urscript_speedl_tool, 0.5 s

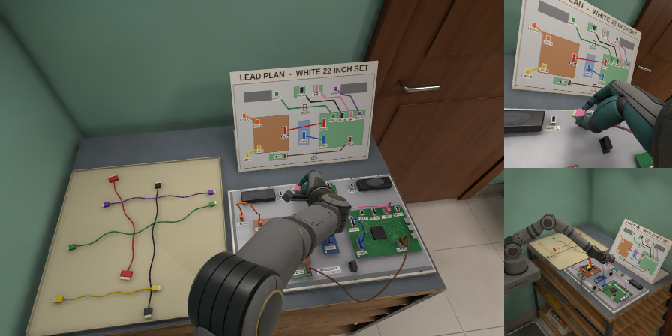R 129 677 426, -34 89 29, 44 -12 89, 6, tips 13 26 104, 14 51 105, 6 38 53. Base. Camera 1601, 0 81 59, 100 0 0

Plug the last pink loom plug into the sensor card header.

speedl(in_tool([-0.032, 0.040, -0.016, 0.02, -0.61, -0.36]), a=5)
rq_move(255)
set_thumb([0.000, 0.000, 0.000])
set_index([0.000, 0.000, 0.000])
set_middle([0.000, 0.000, -0.002])
set_base([0.000, 0.000, 0.000])
